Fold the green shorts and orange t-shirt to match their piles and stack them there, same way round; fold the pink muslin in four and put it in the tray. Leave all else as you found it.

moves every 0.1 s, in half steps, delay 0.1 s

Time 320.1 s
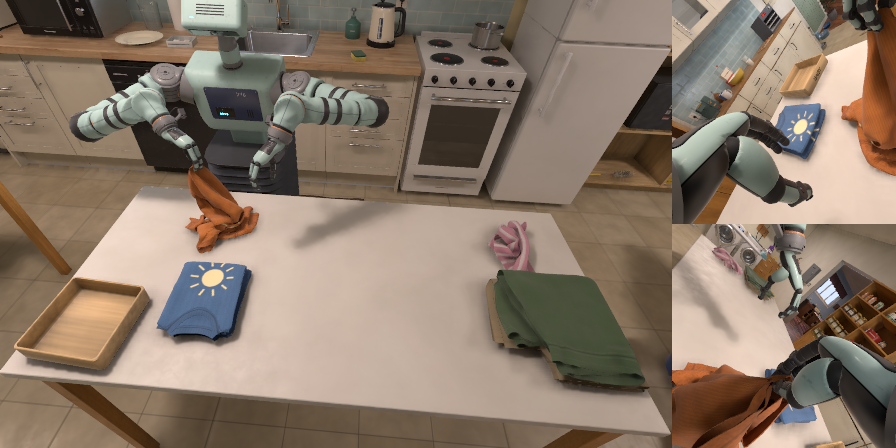C544 R405646457520597483573474437000t513541601i519549605m504547604e313637497 L456645440495600493558509581050t512492605i518429606m503429605e534622498

hold
hold
hold
hold
R500486500498502498500 L502494504498502502500t501506500i500495500m500494500
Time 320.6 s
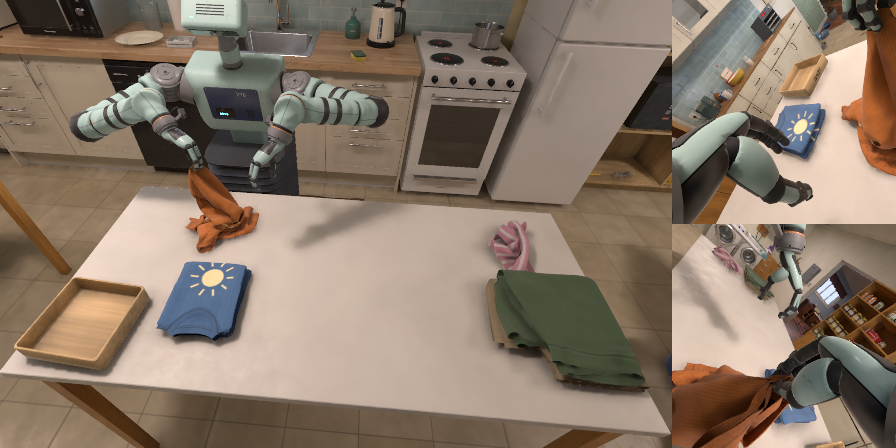C544 R405646457520597483573474437000t513541601i519549605m504547604e313637497 L456645440495600493558509581050t512492605i518429606m503429605e534622498

R502474498495502494500 L505490506494504505500t501511500i500489500m500489500
R506462495493502493500 L509486507491506507500t500514500i500488500m500486500
R509452493489504491500e509498493 L513482507489508509500i500491500
R511442493487504487500 L515480509487508511500i500495499
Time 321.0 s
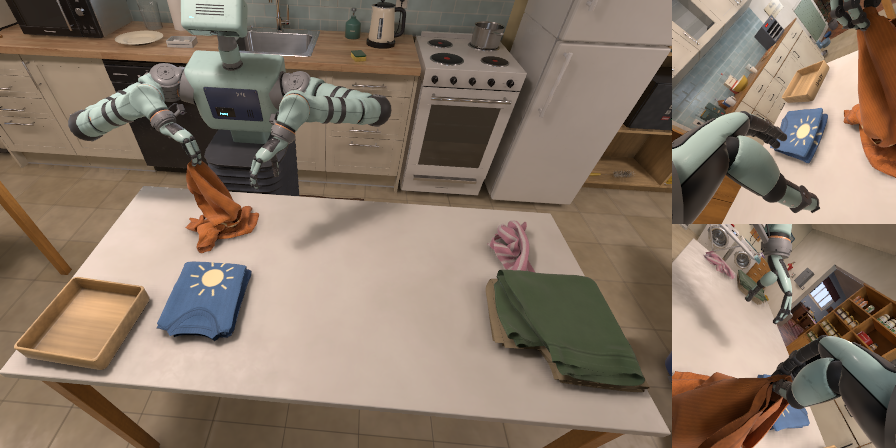C544 R407638455524594477570467437000t513541601i519549605m504547604e314636496 L458643441489599487561517577077t512505605i518416606m503416606e538622503

R511438491487504485500 L515480509485508511500
R509436489487506485500 L515480509485510513500
R507436489487506485500 L513480511487510513500
R507436489487504485500 L513480511487510513500
